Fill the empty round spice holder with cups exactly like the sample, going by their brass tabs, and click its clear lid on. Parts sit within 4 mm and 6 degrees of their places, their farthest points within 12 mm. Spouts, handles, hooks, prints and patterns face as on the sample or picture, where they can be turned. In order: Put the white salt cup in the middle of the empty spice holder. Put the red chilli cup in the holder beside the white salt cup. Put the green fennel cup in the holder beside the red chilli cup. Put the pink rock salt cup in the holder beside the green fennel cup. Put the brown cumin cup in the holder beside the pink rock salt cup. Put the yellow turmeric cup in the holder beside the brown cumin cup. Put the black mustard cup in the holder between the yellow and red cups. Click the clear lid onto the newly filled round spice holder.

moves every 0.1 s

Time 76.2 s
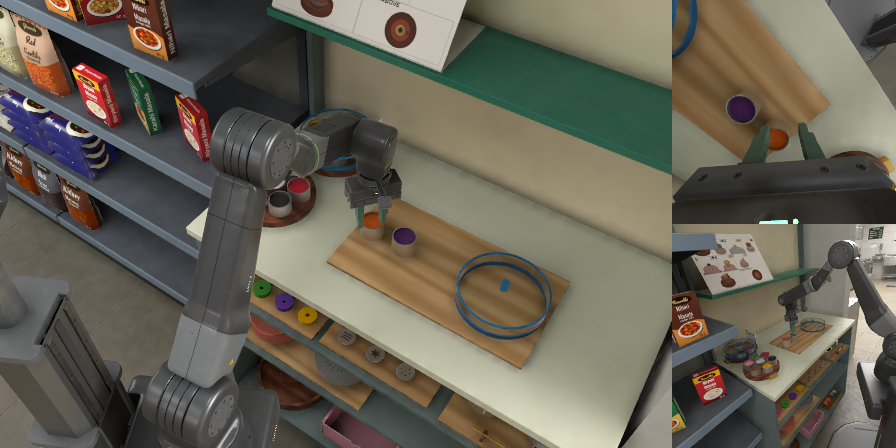C549 R526777482499600500404499471040e476667424

R550499474
R549500474
R549500474
R549499474
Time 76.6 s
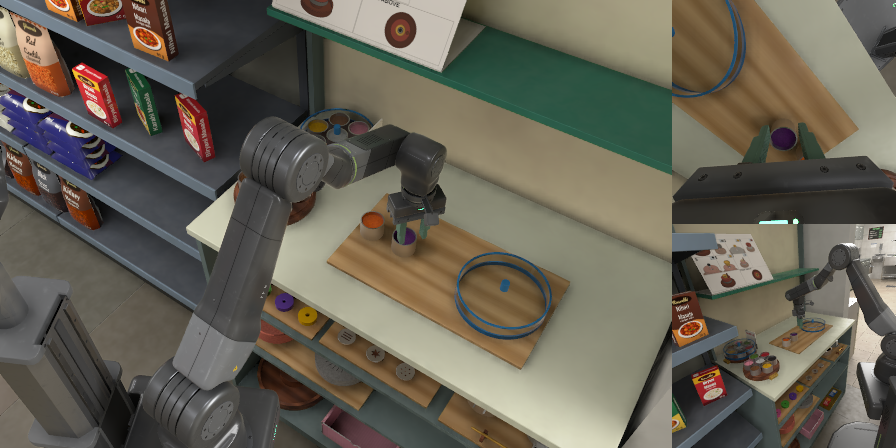C549 R548777471499600500404499471040e487670420

R549499474
R549499474
R549499474
R548500474
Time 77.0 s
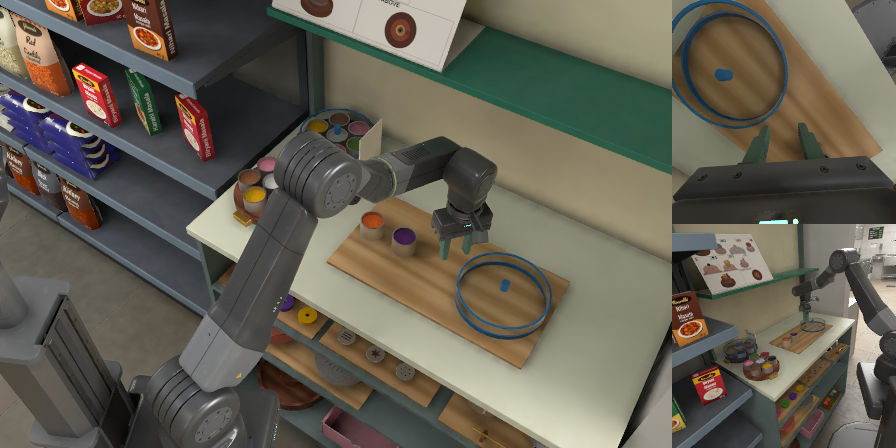C549 R569776460499600500404499471040e499675417

R543501476
R538501479
R531501484
R525502486
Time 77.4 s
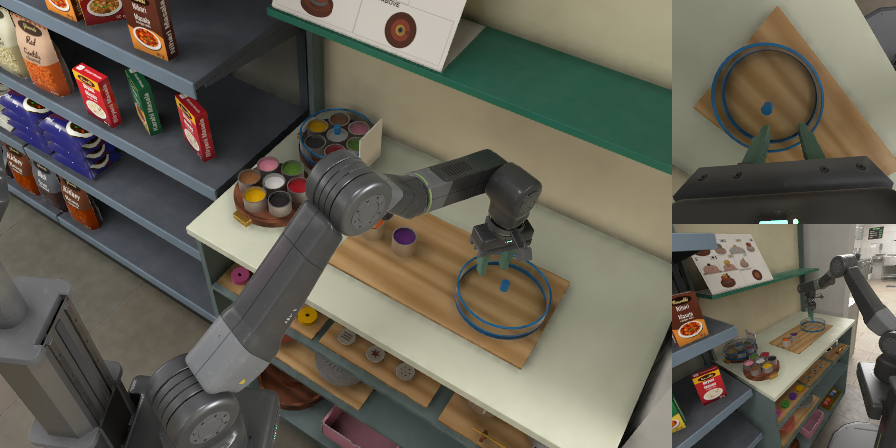C549 R587777452499600500404499471040e510682415

R519502489
R513504492
R507504495
R502504498
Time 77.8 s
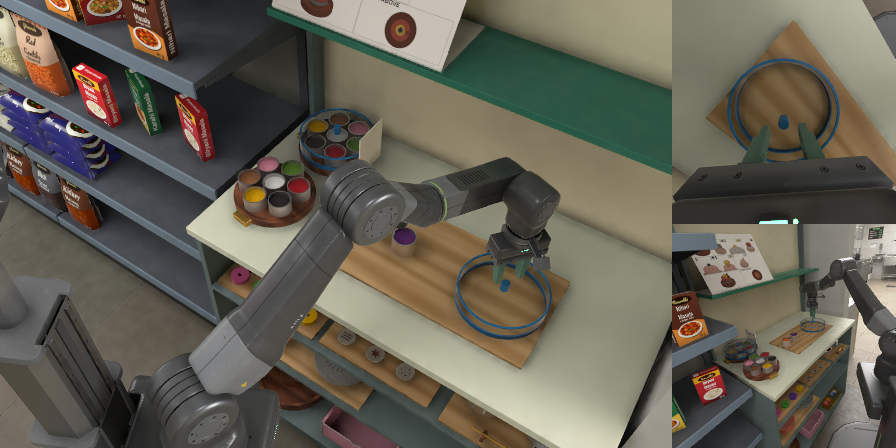C549 R593779448499600500404499471040e514686414

hold
R499500500501500500500
hold
R499499499
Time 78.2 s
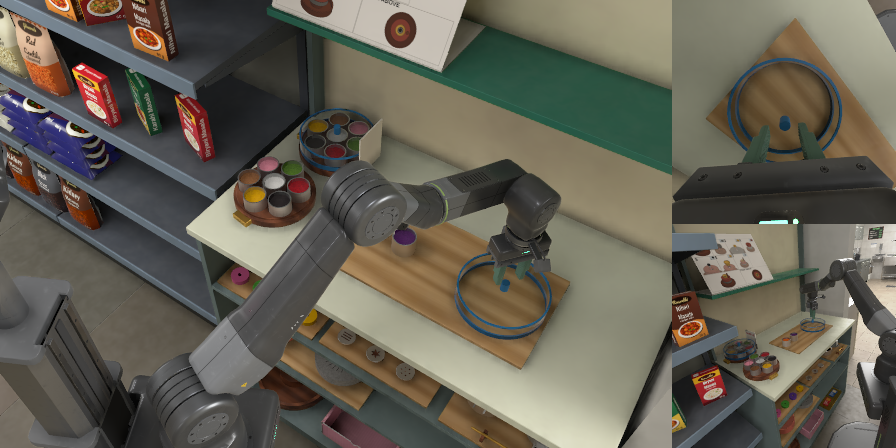C549 R593780448499600500404500471040e515686414

hold
hold
R498499499
R497498499
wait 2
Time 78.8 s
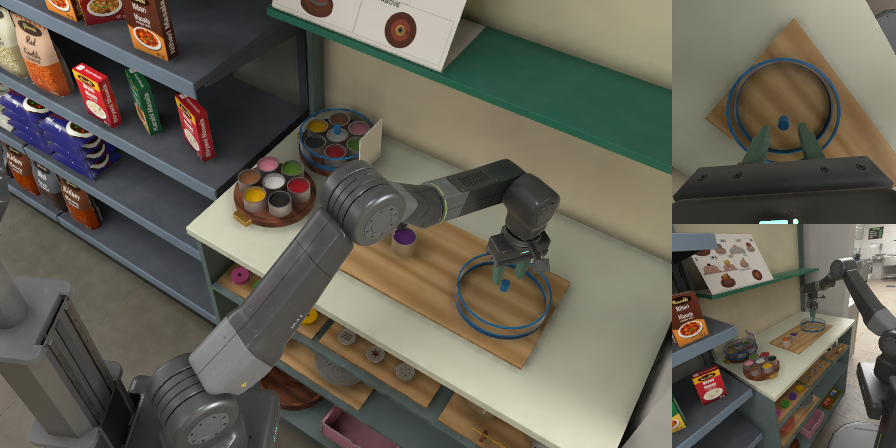C549 R593780448499600500404500471040e514685414

hold
R499505500
R499510499499500499500
R500516499
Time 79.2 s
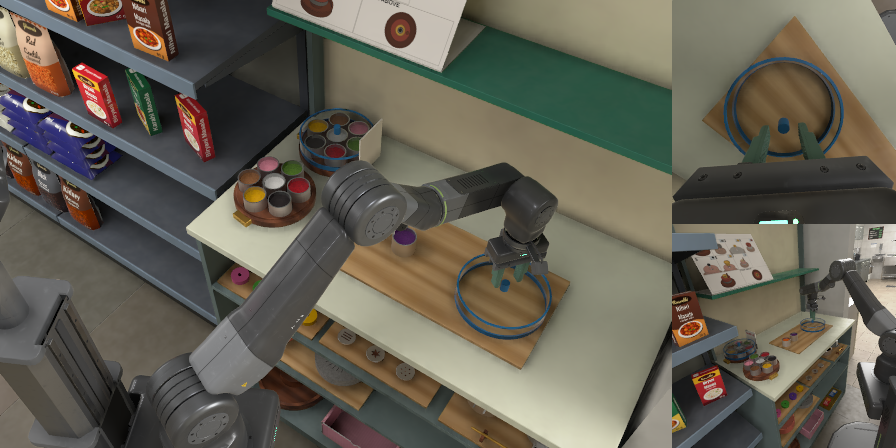C549 R593783448500600500404500471040e515686415

R499517499
R499514499
R499508499
R499503499
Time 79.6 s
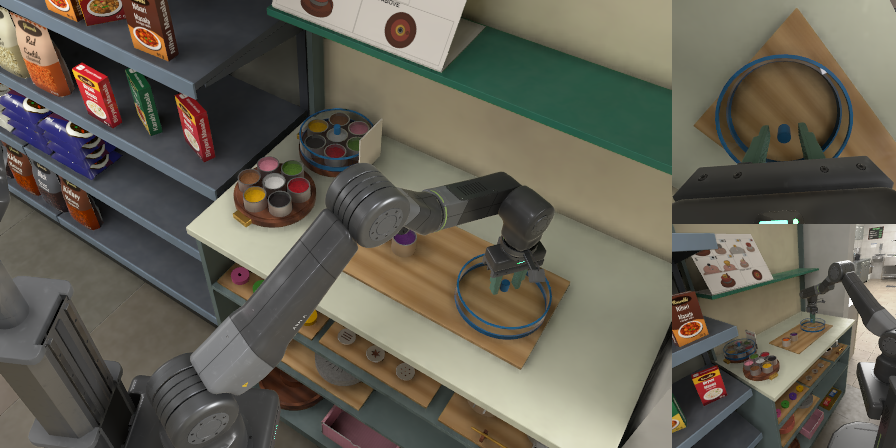C549 R593789448500600499404500471040e516689416

hold
hold
R499499500500500500470
hold
hold
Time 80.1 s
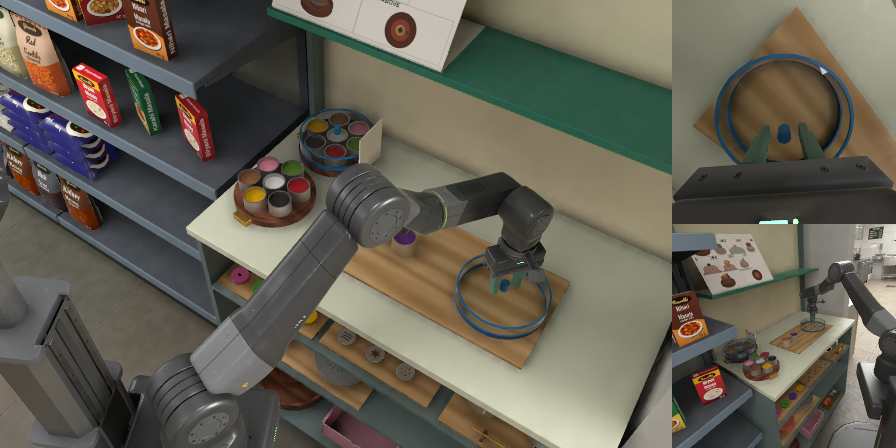C549 R593789448500600499404500471039e516689416

hold
hold
hold
R499496499
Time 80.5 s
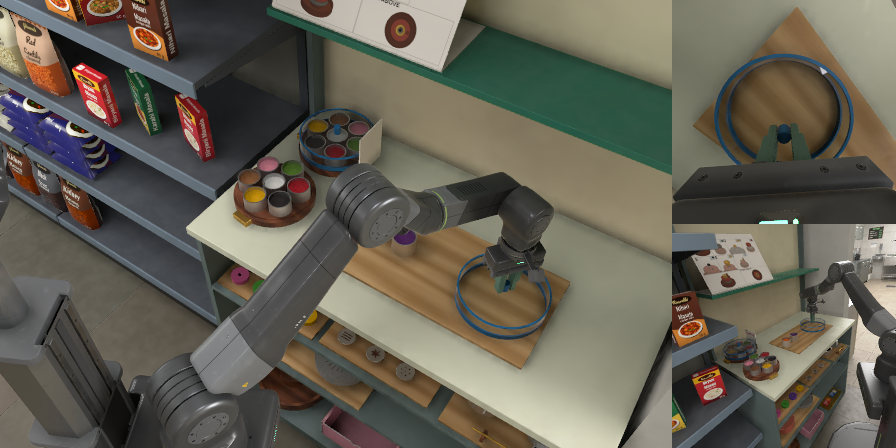C549 R593789448500600499404500471017e516689416

R499491499
R498482500
R495472501
R486468507
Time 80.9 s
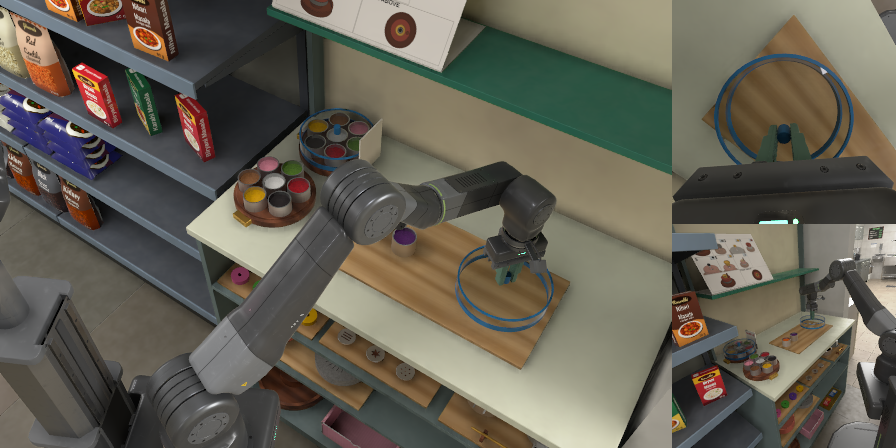C549 R592780449500600499404500471017e514686415

R474469515
R463476521
R456484525
R453491528
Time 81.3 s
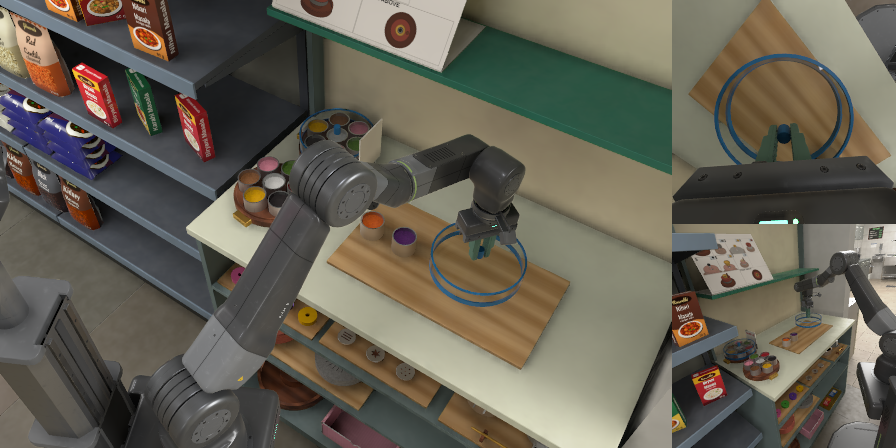C549 R576772459500600499404500471017e503677416

R452495529
R452498528
R452499528
R452498528
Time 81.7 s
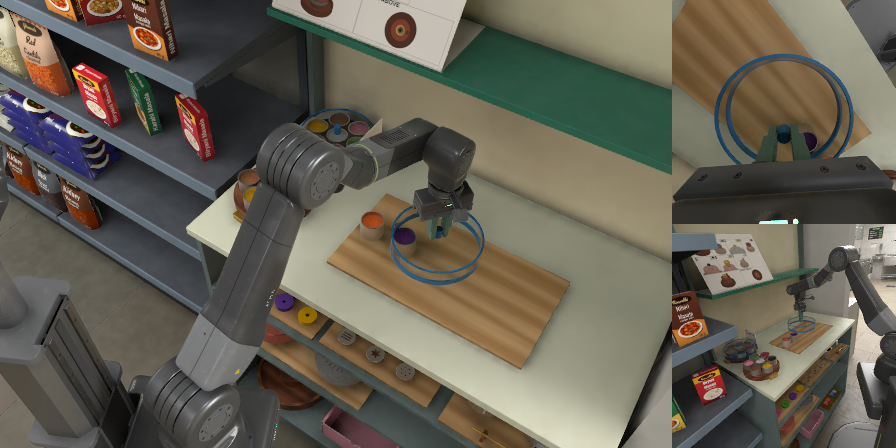C549 R555771472500600499404500471017e492672420

R451498528
R452499528
R452499529
R452499529
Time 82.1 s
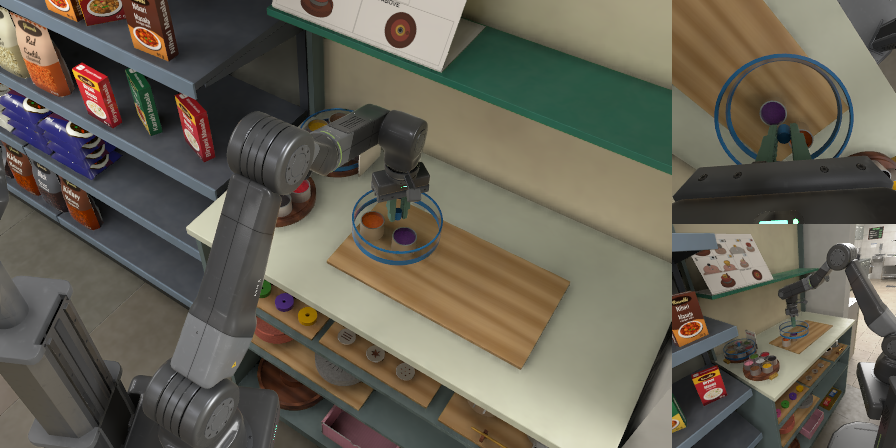C549 R535771485500600499404500471017e481669424

R452499528
R452499528
R452499528
R453499528
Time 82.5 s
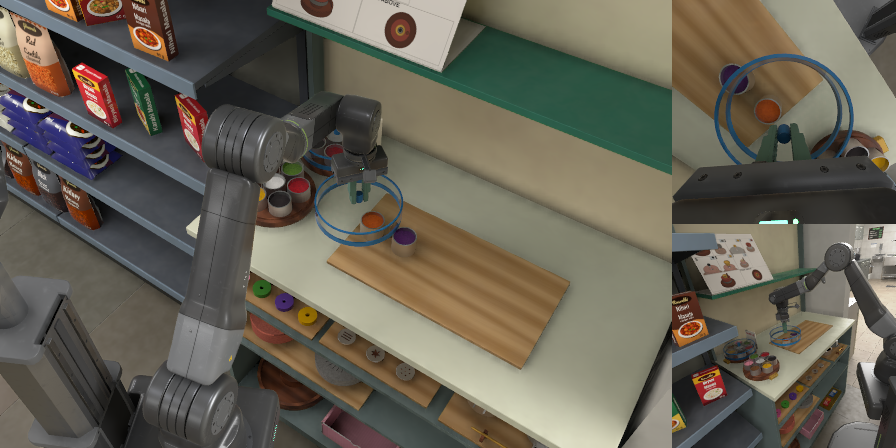C549 R514771497500600499404500471017e471669428

R453499528
R453499528
R452499528
R452499528
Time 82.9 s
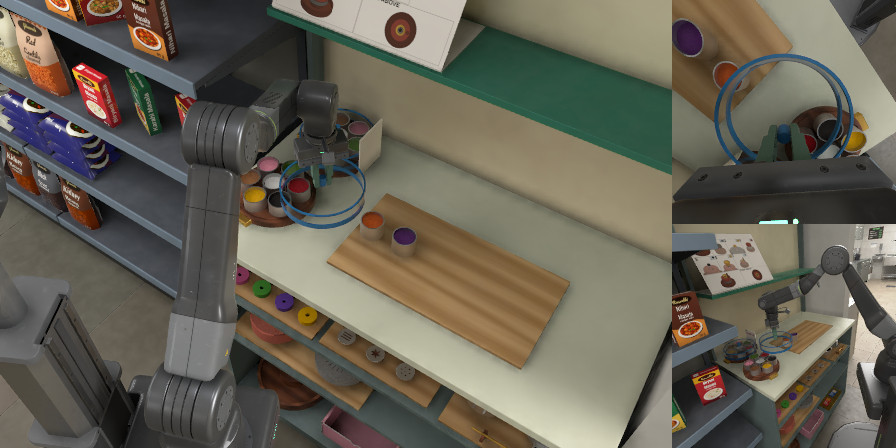C549 R494771510501600499404500471017e461670434

R453499529
R456500527
R460500523
R466501519
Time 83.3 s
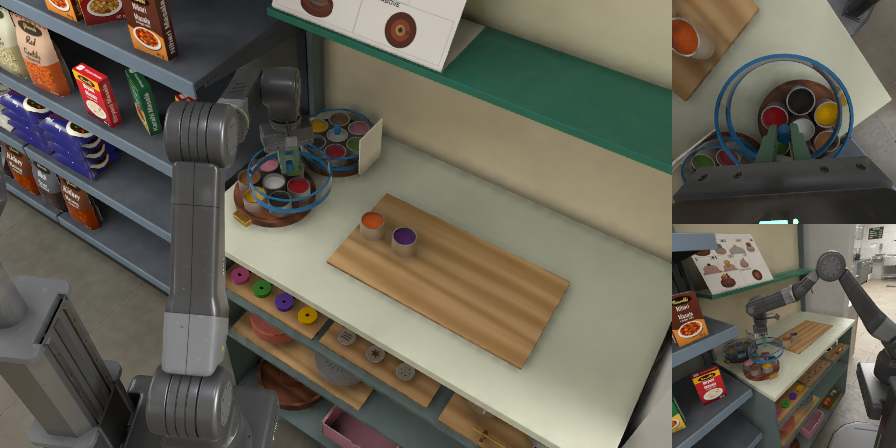C549 R475771521501600499404500471017e452674440

R473502516
R479503513
R484504510
R490504506
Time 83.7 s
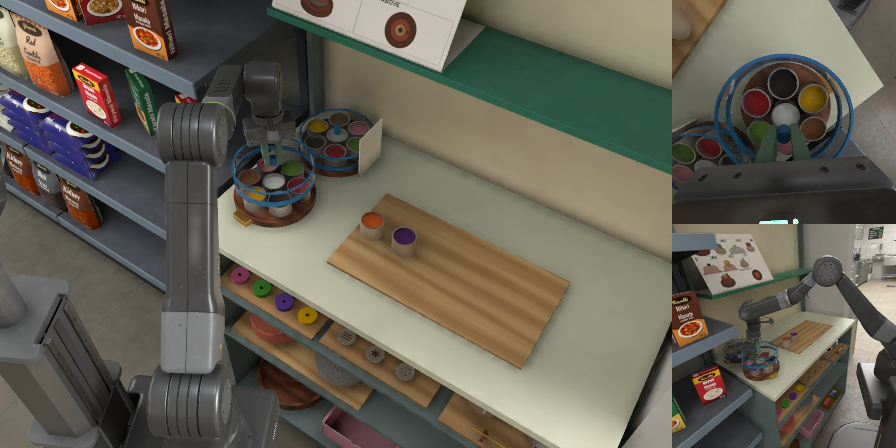C549 R466773527500600499404500471017e448678444

R496505502
R499503499
hold
hold
hold
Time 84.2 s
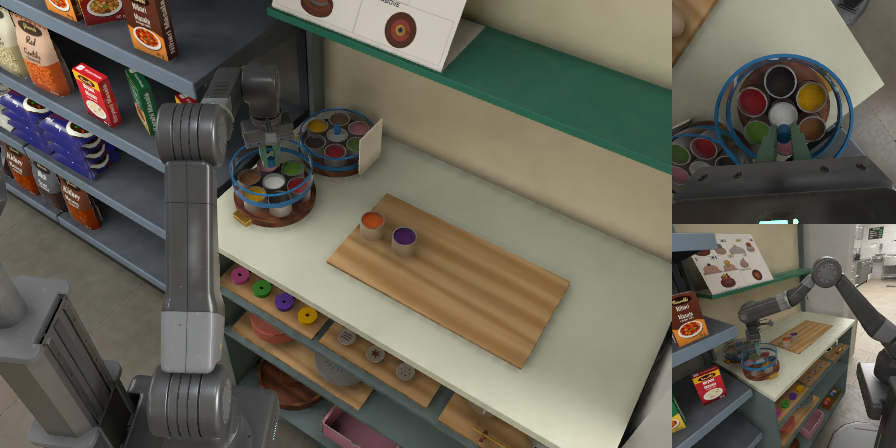C549 R466775527500600499404500471017e447679444

hold
hold
R502499499
hold
R502499499
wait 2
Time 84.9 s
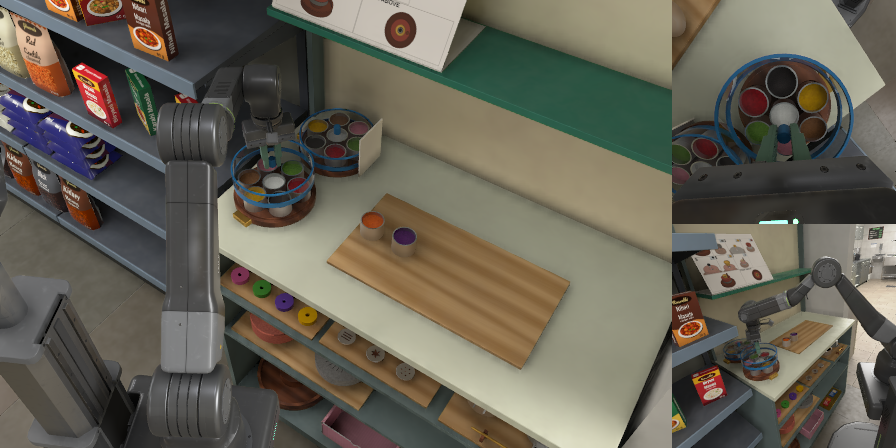C549 R466775527500600499404500471017e447679445

hold
R500504499
R499509499
R499515499
R500519498
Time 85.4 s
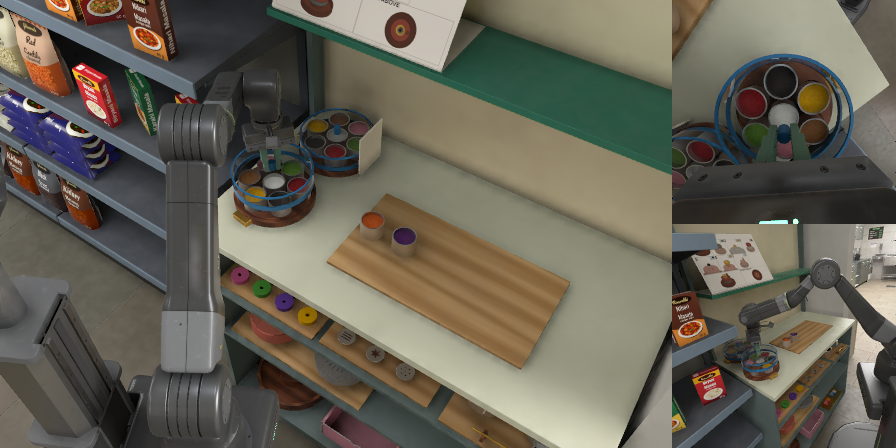C549 R466778527500600499404500471017e447680446

R501518498
R501514499
R501510499501500500500
R500508499
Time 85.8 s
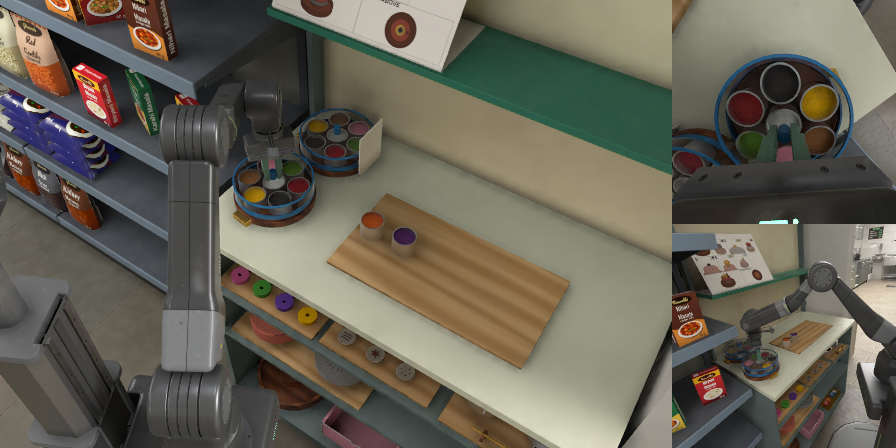C549 R466785527500600500404500471017e447682448

R500509499
R500514499
R500520499
R500524499
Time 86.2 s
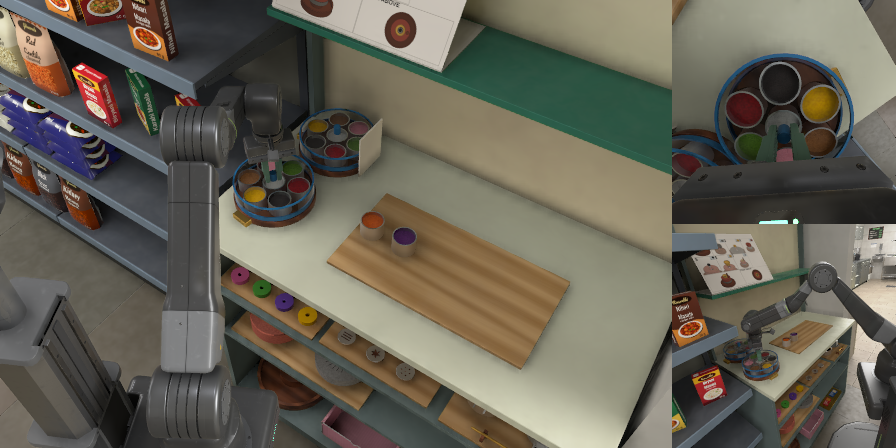C549 R466786527500600500404500471017e448683449

R501525499
hold
hold
R500516499
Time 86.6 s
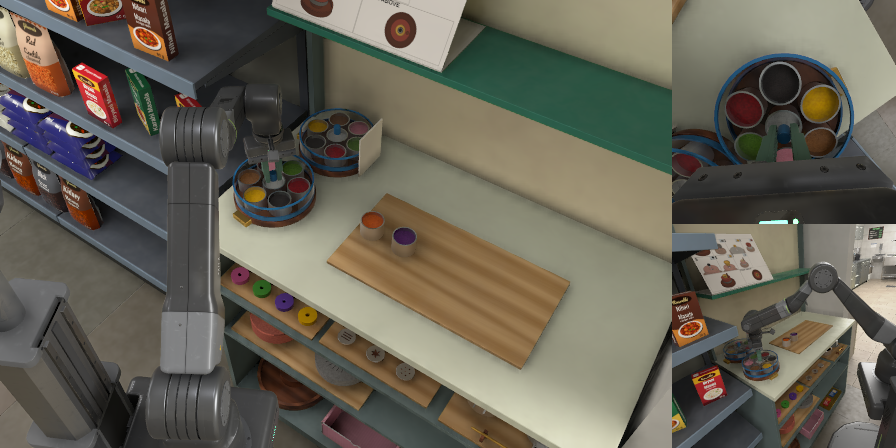C549 R466786527500600501404500471017e448683449

R500508499
R500503499
R501499499
R501498499
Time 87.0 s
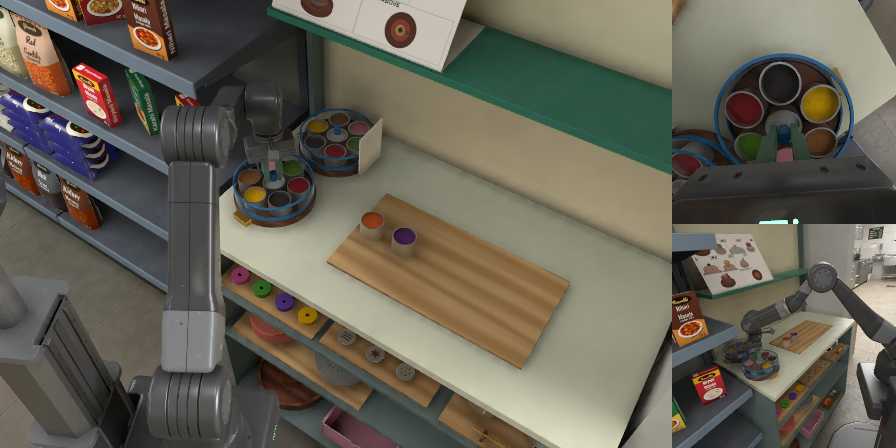C549 R466786527500600500404500471017e448683448

hold
hold
hold
R500500499500500500523
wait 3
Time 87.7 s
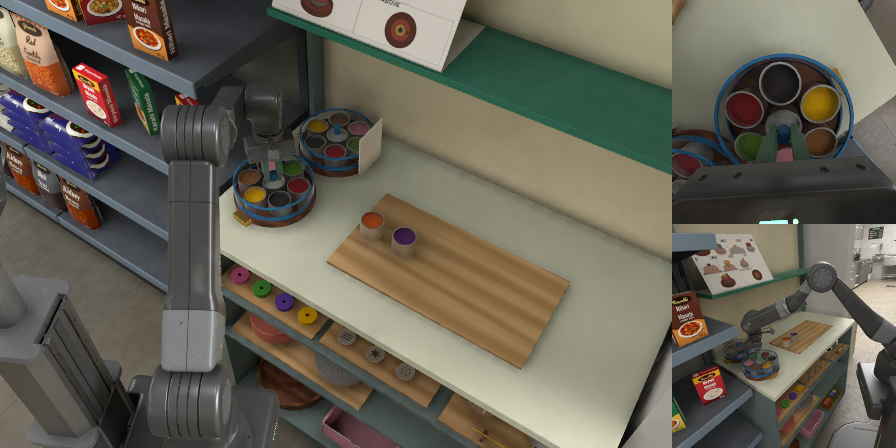C549 R466786527500600500404500471027e447683448

hold
hold
R500499499
R500495498
R501489498
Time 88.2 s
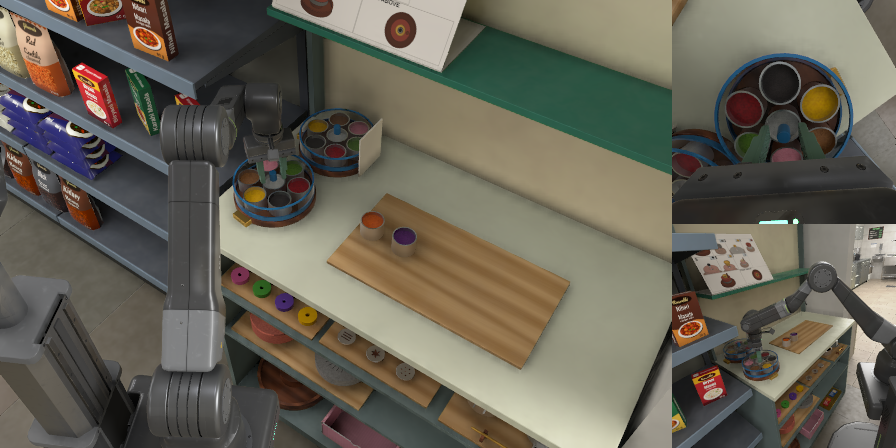C549 R466786527500600500404500471040e447682448

R501479497
R500470496
R499460490
R499456484500500500540
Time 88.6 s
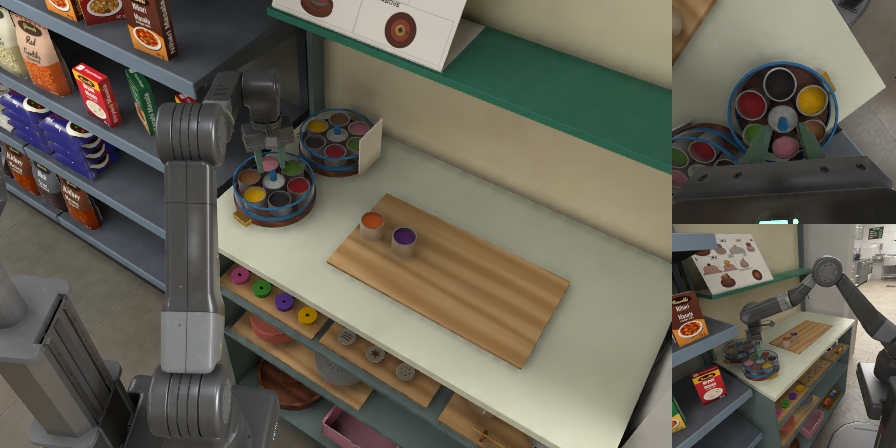C549 R466774525500600500404500471040e447677442

R498460477500500500540
R497469473500500500540
R497480473500500500540
R498490476499500500540
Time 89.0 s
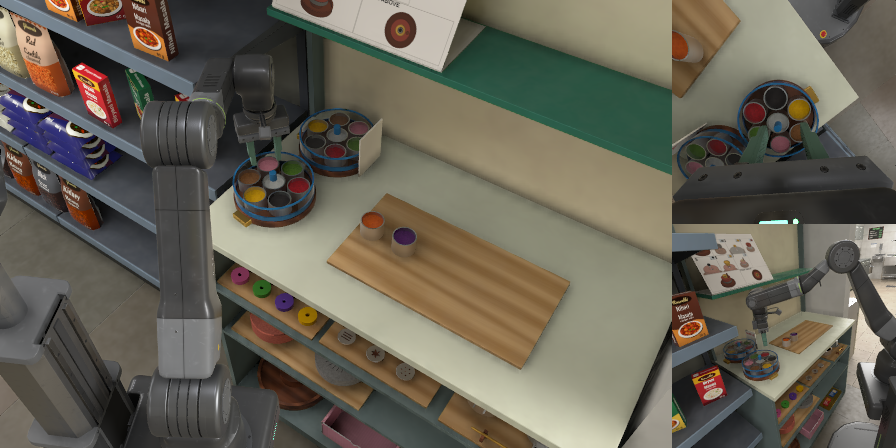C549 R464760515500600500404500471057e446667430

R499496482499500500540
R499498489500500500532
R500499494
hold
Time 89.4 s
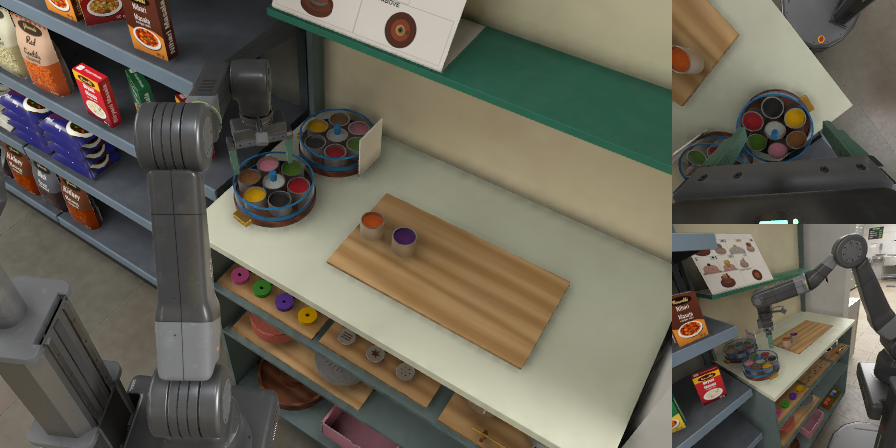C549 R464759510500600500404500471110e446664426

hold
hold
hold
hold
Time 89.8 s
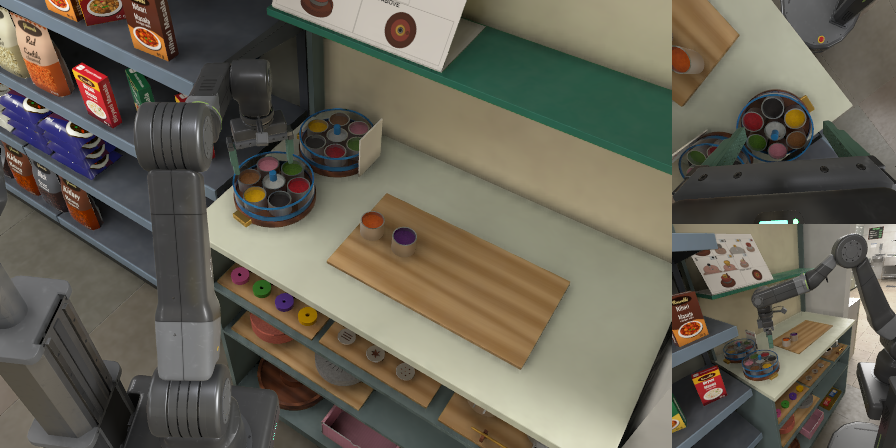C549 R464759510500600500404500471110e446664426

hold
hold
hold
hold
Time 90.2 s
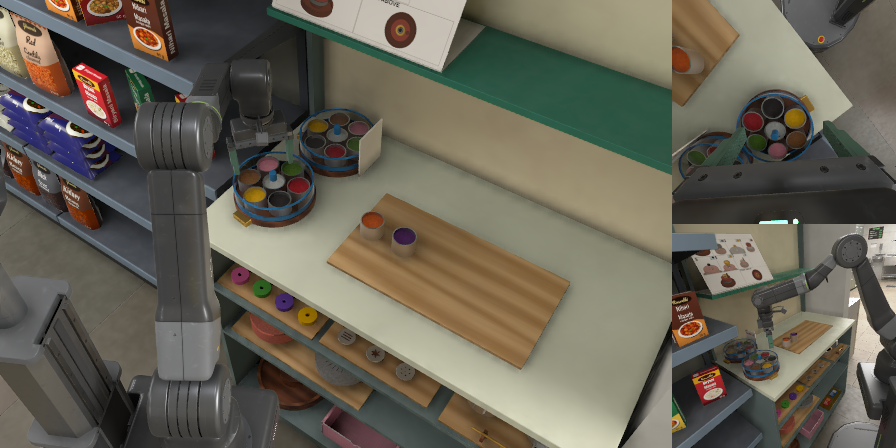C549 R464759510500600500404500471110e446664426

done
